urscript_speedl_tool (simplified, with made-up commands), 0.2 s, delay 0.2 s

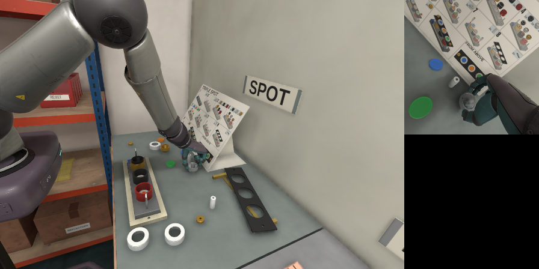R -4 438 636, 2 100 2, 78 -3 63, 43, tips 15 17 124, 24 75 125, 6 75 125, -10 40 66, -21 39 60. Base. Camera 472, 3 43 90, 100 -7 0

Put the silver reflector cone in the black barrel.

speedl(in_tool([0.000, 0.000, 0.000, 0.00, 0.00, 0.00]), a=5)
rq_move(189)
set_thumb([-0.003, -0.001, -0.004])
set_index([0.000, 0.006, 0.001])
set_middle([0.000, 0.009, 0.000])
set_ring([0.000, 0.000, 0.000])
set_little([0.000, 0.000, 0.000])
set_base([0.000, 0.000, 0.00])
